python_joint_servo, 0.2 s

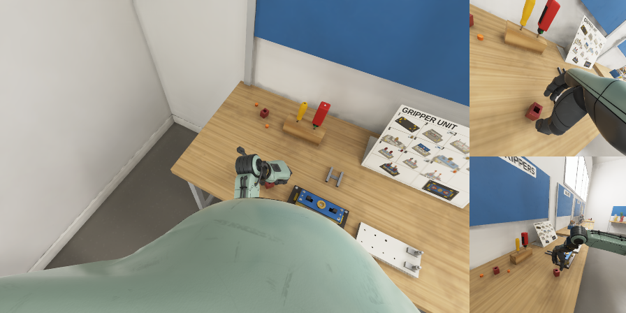R joints -8 -3 104 -33 -83 63, 520 -38 80, 0 0 -100, 56 -83 0, 60, tips 19 16 149, 30 96 150, 8 96 150, -13 48 79. Torso joints 828. Base. Camera 96 16 942, 49 12 -86, 24 -97 0
arm.servo_j([-0.147, -0.054, 1.809, -0.577, -1.456, 1.098])
arm.gripper.move(0.060)
arm.move_thumb(0.019, 0.016, 0.149)
arm.move_index(0.030, 0.096, 0.150)
arm.move_middle(0.008, 0.096, 0.150)
arm.move_ring(-0.013, 0.048, 0.079)
torso.move(0.828)
base.move(0.000, 0.000, 0.000)

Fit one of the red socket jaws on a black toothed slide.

arm.servo_j([-0.146, -0.055, 1.802, -0.576, -1.449, 1.100])
arm.move_ring(-0.013, 0.049, 0.079)
